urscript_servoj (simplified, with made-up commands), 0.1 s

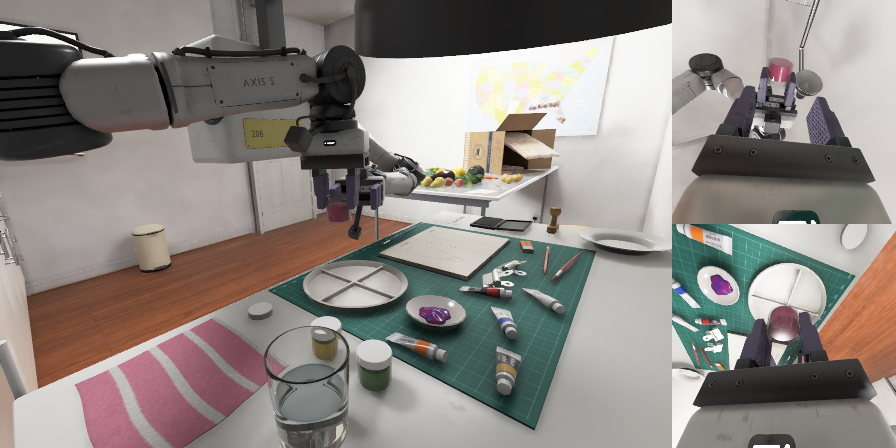R joints 74 51 -76 122 82 -96 -41, 434 -210 950, 0 0 -100, -94 -35 -1, 36. L joints 46 24 -81 117 -17 -20 65, 408 -124 935, 37 -93 -1, 93 37 0, 65. Torso joints 375. Base. Camera 712 -590 1042, -58 77 -27, 81 59 -5
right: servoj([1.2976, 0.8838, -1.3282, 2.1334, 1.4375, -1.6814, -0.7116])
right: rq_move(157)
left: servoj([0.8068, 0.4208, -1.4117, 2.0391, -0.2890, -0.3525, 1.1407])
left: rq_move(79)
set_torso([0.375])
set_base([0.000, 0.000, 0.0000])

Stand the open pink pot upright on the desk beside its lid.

right: servoj([1.2316, 0.9987, -1.3471, 2.1627, 1.3826, -1.6143, -0.7668])
right: rq_move(253)
left: servoj([0.8371, 0.4950, -1.4149, 2.1400, -0.2567, -0.3831, 1.1465])
set_base([0.000, 0.000, -0.0001])
